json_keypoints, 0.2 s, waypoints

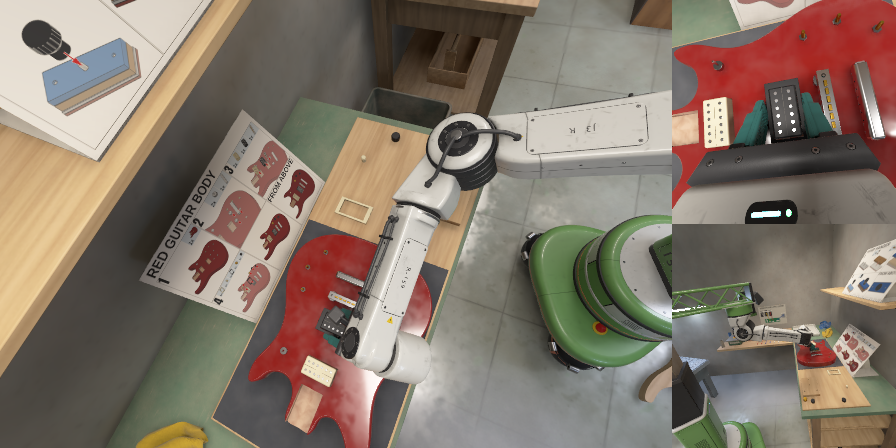R 933 94 928, 58 -32 -75, -49 -87 0, 49. Base. Camera 804 160 1678, 13 -37 -92, -98 8 -18
{"arm": {"points": [863.7, 132.1, 1018.4, 949.7, 123.8, 928.3, 916.4, 63.8, 928.1]}, "base": [0.0, 0.0, 0.000]}

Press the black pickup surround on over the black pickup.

{"arm": {"points": [864.1, 132.2, 1019.0, 952.4, 128.3, 928.9, 914.3, 59.6, 928.7]}}
